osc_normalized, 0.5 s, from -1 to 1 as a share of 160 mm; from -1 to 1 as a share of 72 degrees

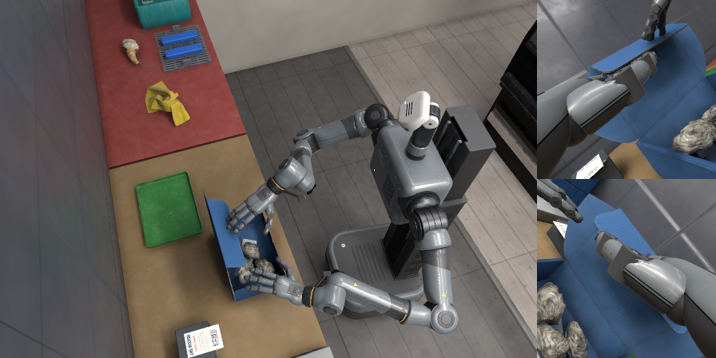R 617 66 1032, 36 2 -93, 81 49 33, 50, tips 94 76 65, 33 141 100, 6 144 110, -20 124 113. L 601 284 960, 58 -31 -75, -69 30 -66, 49, tips 94 -76 65, 33 -140 100, 6 -142 111, -20 -125 113. Base. Camera 666 786 2343, -9 -55 -83, -98 18 -2

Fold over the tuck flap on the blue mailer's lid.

[-0.292, -0.231, 0.371, 0.003, 0.036, 0.018, 0.02, 0.000, 0.000, 0.000, -0.002, -0.006, -0.002, 0.000, -0.003, -0.006, 0.004, -0.008, 0.003, 0.244, 0.643, 0.004, 0.016, 0.109, -0.043, -0.02, 0.000, 0.000, 0.000, 0.000, 0.000, 0.000, 0.000, 0.000, 0.000, 0.000, 0.000, 0.000, 0.000, 0.000, 0.001]
